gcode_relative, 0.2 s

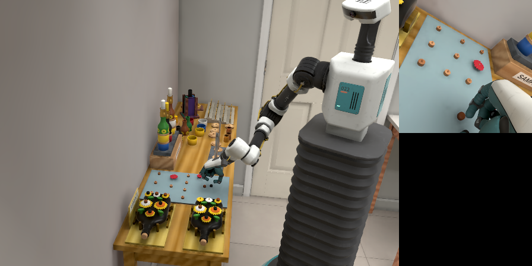R 236 -466 42, 1 0 -100, 14 -99 0, 11, tips 18 29 107, 17 65 108, 6 44 74, -10 40 66, -21 39 59. Base. Camera 1440 233 977, -75 -48 -45, -55 83 4

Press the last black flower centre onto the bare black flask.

G91 G1 X-17.1 Y-8.2 Z-13.4 A-0.1 B0.2 C-0.8 S10.9
